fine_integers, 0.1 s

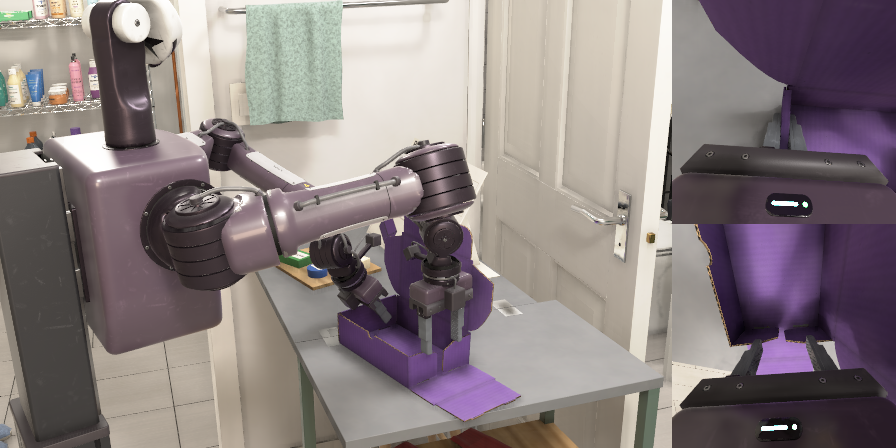R 532 -110 75, 2 0 -100, 100 8 2, 63. L 554 112 33, 57 2 -82, 4 -100 0, 9. Base. Camera -249 -1076 716, 48 82 -32, 85 -52 -4
53219,-11023,7475,21275,22953,262,6268,55447,11218,3300,-29857,-568,-9435,876,0,0,0

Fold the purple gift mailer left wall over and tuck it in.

53077,-11178,6259,21352,23062,-2,6436,55585,11148,1825,-29904,-465,-9427,583,0,-15,-3
